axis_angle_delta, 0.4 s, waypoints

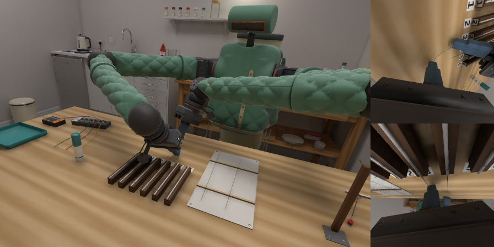R 637 -45 22, -65 11 -76, 8 -97 -21, 0. L 562 -86 29, 43 -16 -89, 86 -23 46, 0. Camera 1138 262 382, -80 -45 -39, -51 86 7

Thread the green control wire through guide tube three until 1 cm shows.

right position: 0.0 0.0 -0.1; rotation: 0.10 -0.15 0.98 3.4; gripper: 0.0
left position: -0.7 1.2 0.1; rotation: 0.17 -0.16 -0.97 15.1
